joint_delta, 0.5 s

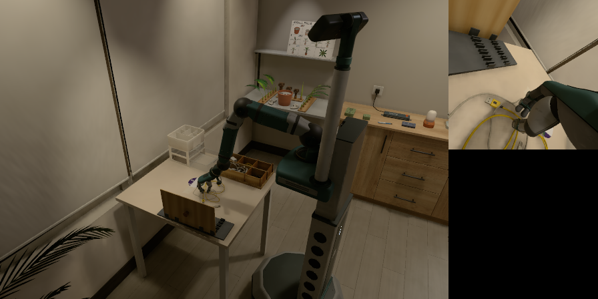R joints -15 68 101 -26 -11, 584 148 39, 4 -11 -99, 92 40 -1, 13, tips 15 33 124, 24 61 126, 7 61 125. Torso joints 757. Base. Camera -329 1239 1151, 50 -70 -51, -82 -58 0

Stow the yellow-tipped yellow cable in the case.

R504517498485489501t500500500 B500500500
